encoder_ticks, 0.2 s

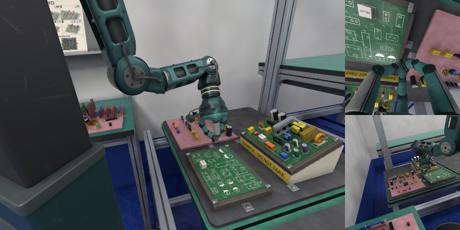R joints 33 3 91 -32 -106 -57, 318 -219 17, 16 -9 -98, 92 38 12, 5, tips 0 -8 152, 14 8 153, -7 4 152. Torso joints 828. Base. Camera -208 -304 334, 83 40 -40, 41 -91 -6
2420,2082,3081,1679,841,1395,5,0,-8,152,14,8,153,-7,4,152,828,0,0,2048

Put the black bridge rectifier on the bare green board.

2450,2081,3076,1616,942,1081,0,0,-1,148,1,0,146,4,-2,146,828,0,0,2048
